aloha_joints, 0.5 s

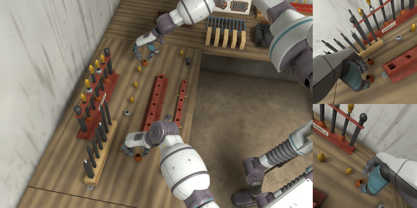R joints 52 92 -52 97 60 -33 46, 609 -701 61, 0 0 -100, 94 -34 0, 33, tips 22 32 153, 34 84 155, 9 85 154. L joints 90 26 -82 104 34 -72 61, 712 -91 60, 0 0 -100, -94 34 0, 33, tips 21 -31 153, 33 -85 154, 9 -85 154. Torso joints 452. Camera 724 554 1172, -9 -63 -77, -99 15 0
[1.563, 0.450, -1.426, 1.810, 0.602, -1.258, 1.058, 0.28, 0.021, -0.031, 0.153, 0.033, -0.085, 0.154, 0.009, -0.085, 0.154, 0.911, 1.607, -0.906, 1.699, 1.041, -0.584, 0.805, 0.27, 0.022, 0.032, 0.153, 0.034, 0.084, 0.155, 0.009, 0.085, 0.154, 0.452]

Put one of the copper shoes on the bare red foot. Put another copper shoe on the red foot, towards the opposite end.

[1.524, 0.442, -1.453, 1.766, 0.556, -1.201, 1.067, 0.28, 0.021, -0.030, 0.153, 0.033, -0.085, 0.154, 0.009, -0.085, 0.154, 0.882, 1.559, -0.926, 1.659, 0.979, -0.541, 0.835, 0.28, 0.022, 0.031, 0.153, 0.034, 0.084, 0.155, 0.009, 0.085, 0.154, 0.452]
